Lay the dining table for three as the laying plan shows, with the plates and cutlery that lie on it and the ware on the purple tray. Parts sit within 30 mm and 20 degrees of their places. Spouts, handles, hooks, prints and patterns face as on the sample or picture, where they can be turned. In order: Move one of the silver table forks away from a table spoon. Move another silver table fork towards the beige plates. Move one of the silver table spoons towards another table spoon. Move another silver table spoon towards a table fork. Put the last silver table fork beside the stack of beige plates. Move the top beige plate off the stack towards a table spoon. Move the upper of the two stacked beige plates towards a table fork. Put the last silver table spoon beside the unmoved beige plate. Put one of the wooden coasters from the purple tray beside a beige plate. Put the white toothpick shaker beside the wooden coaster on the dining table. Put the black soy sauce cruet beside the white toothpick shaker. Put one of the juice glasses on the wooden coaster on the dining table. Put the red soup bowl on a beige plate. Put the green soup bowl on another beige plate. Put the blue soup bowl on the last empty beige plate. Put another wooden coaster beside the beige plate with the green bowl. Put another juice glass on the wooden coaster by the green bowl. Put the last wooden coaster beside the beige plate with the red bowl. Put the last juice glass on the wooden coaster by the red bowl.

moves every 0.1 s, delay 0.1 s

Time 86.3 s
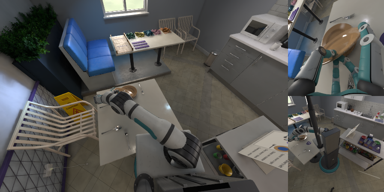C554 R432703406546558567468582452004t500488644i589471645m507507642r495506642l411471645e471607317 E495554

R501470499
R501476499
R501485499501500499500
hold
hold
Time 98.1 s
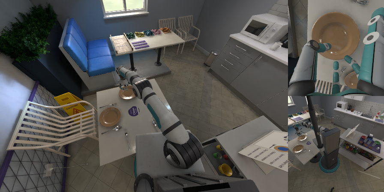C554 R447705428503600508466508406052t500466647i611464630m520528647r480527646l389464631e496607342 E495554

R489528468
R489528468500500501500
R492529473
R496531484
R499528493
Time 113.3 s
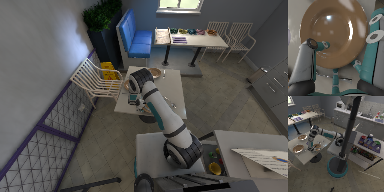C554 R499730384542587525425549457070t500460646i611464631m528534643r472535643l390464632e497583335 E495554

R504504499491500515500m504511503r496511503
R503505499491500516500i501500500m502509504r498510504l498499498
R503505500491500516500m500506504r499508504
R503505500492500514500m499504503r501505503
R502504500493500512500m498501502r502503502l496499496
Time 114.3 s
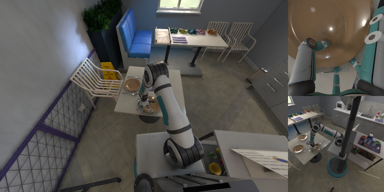C554 R499732384504600503414505450076t500458647i613464629m527539648r473541648l390464632e513578341 E495554

Rm497496499r502495499l496499496
Rm498496499
Rm500498499r501497499
R500497498t500502500m499496499r501497499l498499498
R499487498499500501500t500501500m500498499
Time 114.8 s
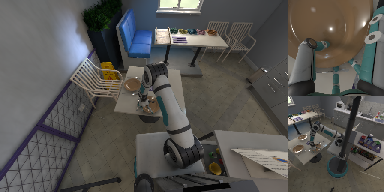C554 R498733383505600503414506450067t500458646i613464629m523534647r476534647l389464631e512578341 E495554

R499474498499500502500t500507498i499500501m496494498r504494498l499499499
R500462498499500503500t500513495i496501504m492489496r508489496l502501502
R507459499498500503500t500517494i493502506m490486495r510487495l505502505
R524468504498499502500t500495502i496501503m502503502r498503502l504501503
R540481507499498501500t500491505i503499497r495506504l496499496
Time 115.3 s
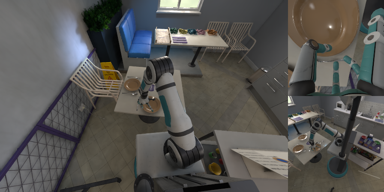C554 R499718383501600501413502450042t500472642i609465632m517523643r483524643l391465633e517567335 E495554

R548490509t500490504r494507503
R549493509500498500500l495498495
R549494510500498500500
R549494510500498500500r500501500
R550494510500498500500
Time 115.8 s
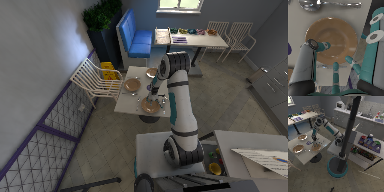C554 R523712388500600500415500447059t500462646i612464630m522530647r478530646l388464629e532562335 E495554

R550494509500498499500
R550494509500498499500
R549494509500498500500
R549495510500498500500
R549495510500498499500
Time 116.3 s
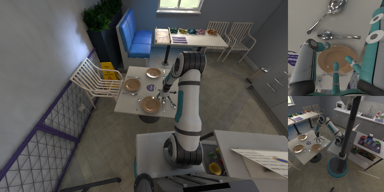C554 R549709394499600500417499444059t500462646i612464630m522530647r478530646l388463629e547562336 E495554

R548494509501498499500
R543494508
R534496506500499500500
R523497504
R511498502
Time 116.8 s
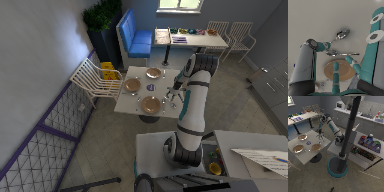C554 R572707399500600500419500441059t500462646i612464630m522530647r478530646l388463629e559565336 E495554

hold
hold
hold
R500499499
hold
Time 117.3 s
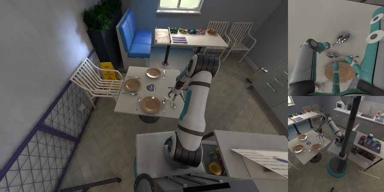C554 R576706400500600500419500441059t500462646i612464630m522530647r478530646l388463629e560565336 E495554

R499499499
hold
hold
hold
R503511494
R506524488
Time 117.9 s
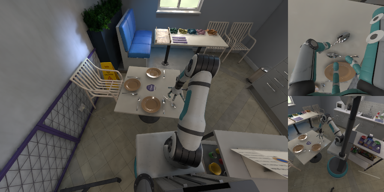C554 R576707400500600500419500441059t500462646i612464630m522530647r478530646l388463629e560565336 E495554

R508537482500501500500
R509542481
R506541486500501499500
R503535494
R500526498
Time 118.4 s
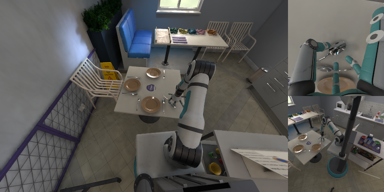C554 R579727392500600500418500442059t500462646i612464630m522530647r478530646l387463629e564575342 E495554

R500517498
R500507499
R500501499
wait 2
Rt500503500m498497500r501498500
Rt500506500m496495500r503495500
